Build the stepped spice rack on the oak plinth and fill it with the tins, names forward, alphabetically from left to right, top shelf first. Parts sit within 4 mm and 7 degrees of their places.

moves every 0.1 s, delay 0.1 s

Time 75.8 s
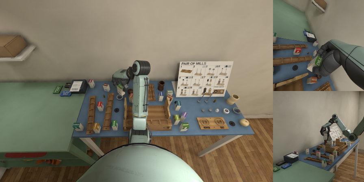C550 R481643383492599506427490567041t520525648i531585650m508584650r487552567e507649301 E505550

R552498509500517499500i499496499
R553500507500517500500m500495498
R553501506501516500500t501512498
R553502506501516499500t501513498i500495499m500494498
R552503505500516499500t501515498i500494499m500493498
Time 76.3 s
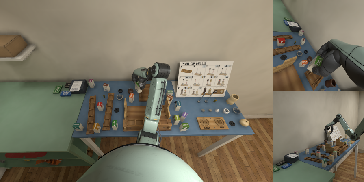C550 R507643387494599509449489586041t520525648i530585650m508584650r487552567e515649299 E505550

R552504503500516499500i500493499m500492498
R552505502500516499500
R552507501500516499500t501513498i499494499m499493498
R553508500500516499500t501511498i499495499m499494498
R552509499499516499500t501510498i499496499
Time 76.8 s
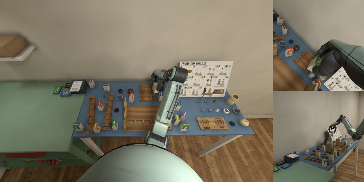C550 R540646389497599510481490598041t520525649i531585650m508584650r487552567e526649296 E505550

R551511499499516499500t500508499i500497499m500495499
R551512498500516499500m500496499
R551513496500516499500t500510498i500496499m500495499
R550515495499517499500t501511498
R550517494499518499500
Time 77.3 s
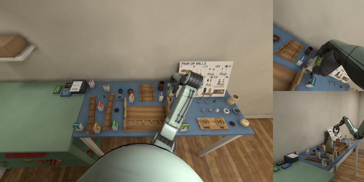C550 R569654387500600509512491599041t519525649i531585650m508584650r487552567e533649293 E505550

R548519493499518499500t501511498i499495499m500494498
R546521493499518499500t501512498
R544522492499518499500
R542524492499518500500
R538527492499519500500
